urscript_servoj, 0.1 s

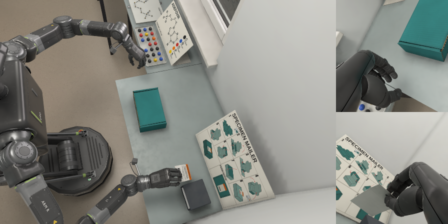R joints 46 71 -69 100 -51 -45 123, 587 -421 178, 84 -15 -52, 53 -1 85, 0, tips 15 39 123, 21 52 124, 4 50 125, -13 47 121, -27 49 109. L joints 65 47 -55 88 75 -69 -8, 558 231 157, -4 3 -100, -75 66 5, 21, tips 16 -29 125, 21 -64 126, 4 -65 125, -12 -65 121, -28 -67 109. Torso joints 277. Base. Camera 394 -531 1200, 22 37 -90, 95 -31 10
servoj([0.7987, 1.2427, -1.2123, 1.7458, -0.8955, -0.7854, 2.1533]) # right
rq_move(255) # right
set_thumb([0.015, 0.039, 0.123]) # right
set_index([0.021, 0.052, 0.124]) # right
set_middle([0.004, 0.050, 0.125]) # right
set_ring([-0.013, 0.047, 0.121]) # right
set_little([-0.027, 0.049, 0.109]) # right
servoj([1.1367, 0.8217, -0.9539, 1.5431, 1.3154, -1.2069, -0.1391]) # left
rq_move(200) # left
set_thumb([0.016, -0.029, 0.125]) # left
set_index([0.021, -0.064, 0.126]) # left
set_middle([0.004, -0.065, 0.125]) # left
set_ring([-0.012, -0.065, 0.121]) # left
set_little([-0.028, -0.067, 0.109]) # left
set_torso([0.277])
set_base([0.000, 0.000, 0.0000])

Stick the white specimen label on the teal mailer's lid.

servoj([0.8262, 1.1566, -1.2452, 1.8603, -0.7831, -0.9281, 1.9555]) # right
rq_move(254) # right
set_thumb([0.015, 0.041, 0.122]) # right
set_index([0.021, 0.051, 0.124]) # right
set_middle([0.004, 0.049, 0.124]) # right
set_ring([-0.013, 0.048, 0.122]) # right
servoj([1.1403, 0.8228, -0.9524, 1.5456, 1.3165, -1.2101, -0.1375]) # left
rq_move(199) # left
set_thumb([0.015, -0.029, 0.125]) # left
set_index([0.021, -0.065, 0.126]) # left
set_little([-0.028, -0.068, 0.109]) # left
set_torso([0.276])
set_base([0.000, 0.000, -0.0004])
